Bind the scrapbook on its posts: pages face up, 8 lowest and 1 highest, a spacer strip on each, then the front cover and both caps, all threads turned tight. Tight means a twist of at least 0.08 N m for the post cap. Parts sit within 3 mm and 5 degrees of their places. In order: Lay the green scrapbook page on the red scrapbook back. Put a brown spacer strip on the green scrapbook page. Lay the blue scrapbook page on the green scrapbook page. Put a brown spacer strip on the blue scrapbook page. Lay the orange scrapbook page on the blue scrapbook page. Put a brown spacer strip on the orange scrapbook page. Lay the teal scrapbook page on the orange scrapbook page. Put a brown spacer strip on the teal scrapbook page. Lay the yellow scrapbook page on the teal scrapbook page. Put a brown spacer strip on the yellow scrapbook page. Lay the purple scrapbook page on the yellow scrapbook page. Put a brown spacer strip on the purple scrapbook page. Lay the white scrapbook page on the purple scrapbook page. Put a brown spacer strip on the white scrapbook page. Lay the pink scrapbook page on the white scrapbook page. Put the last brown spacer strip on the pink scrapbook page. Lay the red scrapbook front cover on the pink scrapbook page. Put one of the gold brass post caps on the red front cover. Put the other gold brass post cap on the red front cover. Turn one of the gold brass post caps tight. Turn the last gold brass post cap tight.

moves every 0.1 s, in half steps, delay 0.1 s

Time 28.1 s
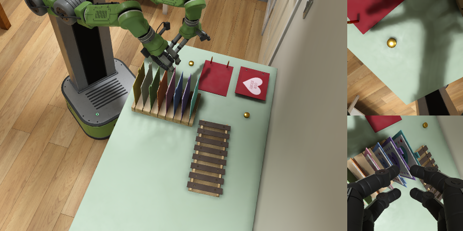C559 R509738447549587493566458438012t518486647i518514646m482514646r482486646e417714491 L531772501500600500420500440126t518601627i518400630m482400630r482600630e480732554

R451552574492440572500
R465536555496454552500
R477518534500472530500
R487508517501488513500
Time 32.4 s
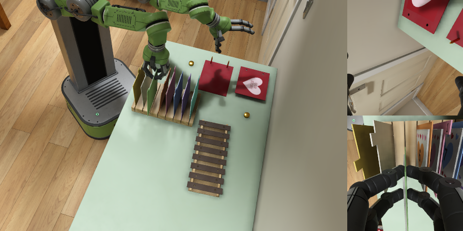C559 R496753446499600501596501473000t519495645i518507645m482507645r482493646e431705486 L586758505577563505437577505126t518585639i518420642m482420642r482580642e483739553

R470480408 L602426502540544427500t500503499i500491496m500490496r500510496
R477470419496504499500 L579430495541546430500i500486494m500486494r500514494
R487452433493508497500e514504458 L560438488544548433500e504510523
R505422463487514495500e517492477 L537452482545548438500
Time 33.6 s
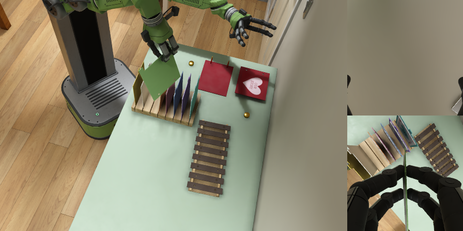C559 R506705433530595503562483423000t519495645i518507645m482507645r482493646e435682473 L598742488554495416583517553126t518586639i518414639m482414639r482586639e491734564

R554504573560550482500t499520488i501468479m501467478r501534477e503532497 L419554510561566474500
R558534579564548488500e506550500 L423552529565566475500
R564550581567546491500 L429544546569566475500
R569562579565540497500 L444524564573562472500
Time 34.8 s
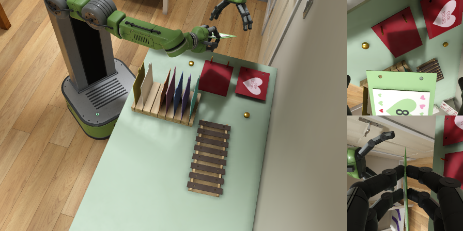C559 R554736481564545562494584445000t519495645i518507645m482507645r482493646e445708480 L575749516495589454574472438126t518586639i518414639m482414639r482586639e504712563

R538538531515506495500
R515520516506504496500 L494498500500500500500
hold
hold
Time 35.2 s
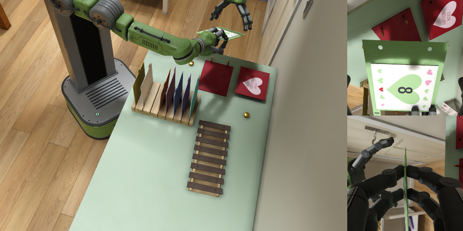C559 R562743487567537564495589455000t519495645i518507645m482507645r482493645e451710481 L575750516495589455574473438126t518586639i518414639m482414639r482586639e504712563

R496500500t498520488i501468479m501467478r501534477
Ri501468479m501467478r501534477
Ri501468479m501467478r501534477
Ri501468479m501467478r501534477 L497498501
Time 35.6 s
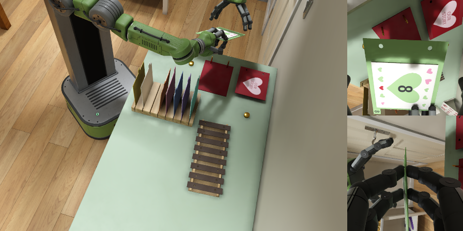C559 R562743487567537564495589454000t519495645i518507645m482507645r482493645e451710481 L575750516495589455574473438126t518586639i518414639m482414639r482586639e504712563

Ri501468479m501467478r501534477
R493496502i501468480m501467478r501534477 L496496500
R492494504i501468480m501467478r501534477 L494496500
R493496502i501469480m501467478r501534477
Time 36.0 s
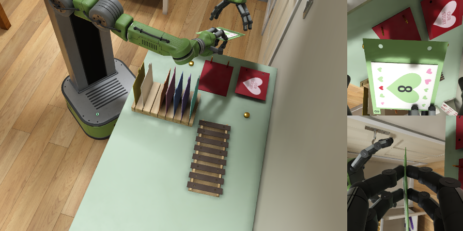C559 R562743487568537564495589454000t519495645i518506645m482507645r482493645e450711481 L575749516495589455574473438126t518586639i518414639m482414639r482586639e504711563

Ri501469480m501467478r501534477
Ri501469480m501467478r501534477 L497498501
Ri501469480m501467478r501534477
Ri501469480m501467478r501534477 L496504499498500499500
Ri501469480m501467478r501534477 L494514493496500499500
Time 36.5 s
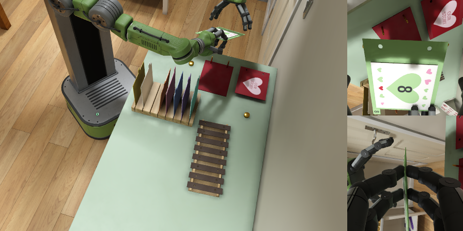C559 R562743487567537564495589454000t519495645i518506645m482507645r482493645e450711481 L574749516495589455574473438126t518586639i518414639m482414639r482586639e504711563

Ri501469480m501467478r501534477 L493526489496500499500
Ri501469480m501467478r501534477 L494534483496500499500
Ri501469480m501467478r501534477 L494530483496500499500t500494504i500505503m500505503r500495503
Rt499520489i501469480m501467478r501534477 L494522487t500488508i500510507m500511507r500489507
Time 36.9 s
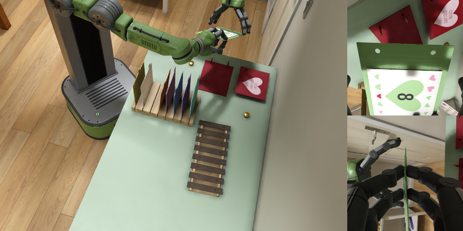C559 R562743487567537564495589454000t519495645i518506645m482507645r482493645e450711481 L574755514496588452573470439126t518586639i518414639m482414639r482586639e503715563

Ri501469480m501467478r501534477 L496508494t500488507i500511507m500511507r500489507
Ri501469480m501467478r501534477 L496502499t500490504i500512505m500511505r500489505
Ri501469480m501467478r501534477 Lt500499499i500504501m500503501r500498501
Ri501469480m501467478r501534477 Lt500499500i500507502m500507502r500494502
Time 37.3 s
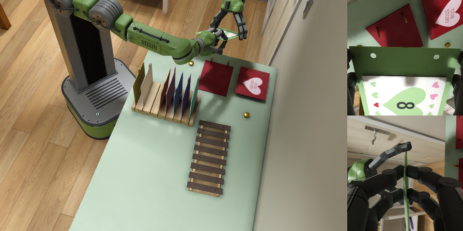C559 R562743487567537564495589454000t519494646i518506645m482507645r482493645e450711481 L574758512496587452573470439126t518574646i518424646m482424645r482576646e503717562

Ri501469480m501467478r501534477 Lt500495502i500512504m500512504r500488504
R497498503t499511494i501483491m501482490r501519490 L497498501t500492503i500513505m500513505r500486505
Rt499500500i500499500m500499500r500501500 L499498502i500512504m500512504r500487504
R499500504t500499500i500501500m500501500r500499500e503496499 L501498503e507510498
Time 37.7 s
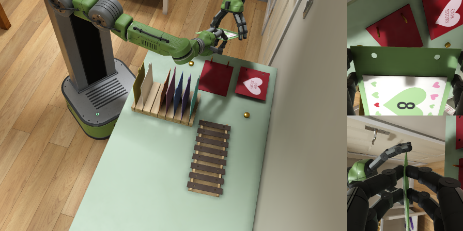C559 R562743487568537564495589454000t519494646i518506645m482507645r482493646e450711481 L574758512496587452573470439126t518575646i518426646m482426646r482575646e503717562

R500500506t500499500i500501500m500501500r500499500 L500500504
R494496500t500499499i500501499m500501499r500499499 L502500505
R481488489t500498499i500502499m500502499r500498499 L505500508
R466484472496498499500t500496500i500503500m500503500r500496500 L504510506504498501500
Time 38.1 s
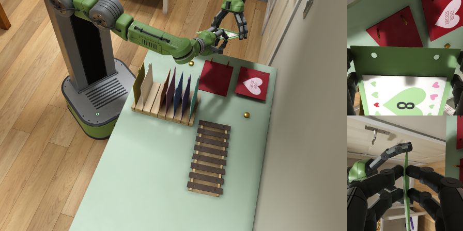C559 R562743487567537564495589454001t519492646i518509646m482510646r482490646e450711481 L575759513496587452573470439126t518574646i518426646m482425646r482574646e503719563

R451480458488496498500t500497500i500503500r500498500 L503522499510492502500
R445486452470488495500t500497501i500503501r500498501 L493542478524480505500
R447498453447476493500t500498501 L479566454541464509500
R450506451434468493500i500502501m500501501r500498501 L472580438550456508500
